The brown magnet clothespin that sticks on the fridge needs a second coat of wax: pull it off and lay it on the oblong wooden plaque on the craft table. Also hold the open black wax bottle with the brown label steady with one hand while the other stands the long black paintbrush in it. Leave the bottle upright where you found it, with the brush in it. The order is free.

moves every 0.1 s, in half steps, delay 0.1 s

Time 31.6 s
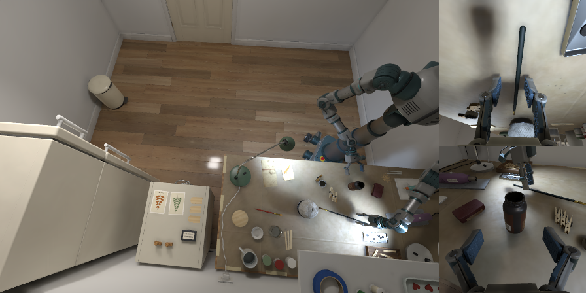C571 R730834318521538410403500477096e677786429 L729849244466593512467500406040e793773299

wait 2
L501498502
L500502500
L497504497500498500500
L497504497
L500504497
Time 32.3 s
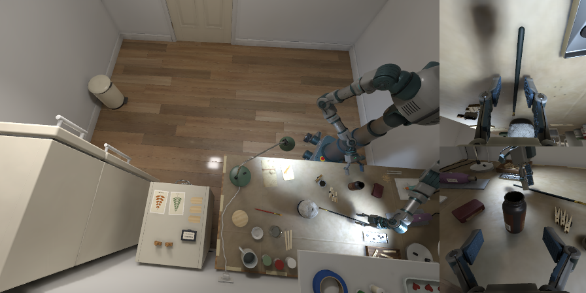C571 R730834318521538410403500477096e676786429 L729851243466593512468500405040e791772298

R500496503 L500504497
L499506498498498501500
L500506500
L501506502
L500506503
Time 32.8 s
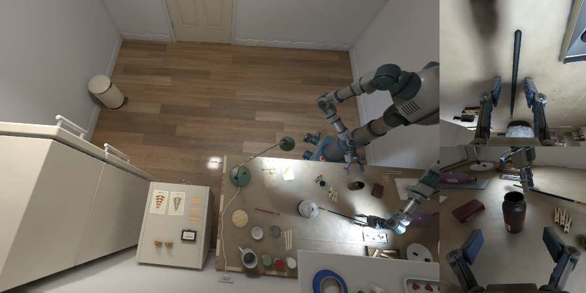C571 R730834318521538410403500477096e676786429 L729853242465593511468500405040e789771297

L501496504
hold
hold
hold
hold
